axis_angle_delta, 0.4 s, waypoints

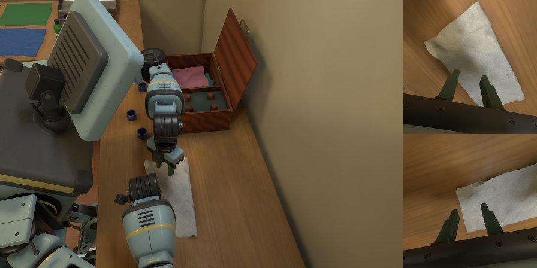R 372 -153 70, 13 6 -99, 7 100 7, 42. L 410 17 99, -2 1 -100, 66 -75 -2, 40. Base. Camera 356 -593 959, 17 65 -74, 98 -18 7

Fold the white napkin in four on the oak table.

right position: -0.3 -0.9 -0.8; rotation: 0.24 -0.67 0.70 0.8
left position: 3.3 -9.5 -1.4; rotation: -0.07 0.09 -0.99 27.9
base: 0.0 0.0 0.0
